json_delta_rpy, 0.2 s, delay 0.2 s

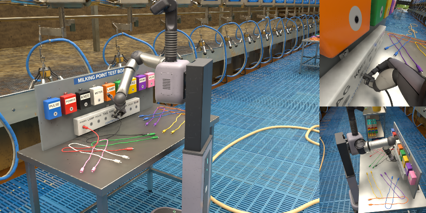R 460 -128 872, 62 -2 -78, -29 -93 -21, 3, tips 13 28 104, 13 49 105, 5 38 53, -8 36 47. Base. Camera -466 1565 1530, 33 -90 -30, -94 -35 0

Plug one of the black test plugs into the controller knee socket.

{"arm": {"position": {"x": 3.2, "y": 1.0, "z": 0.4}, "grip": 0.00}}
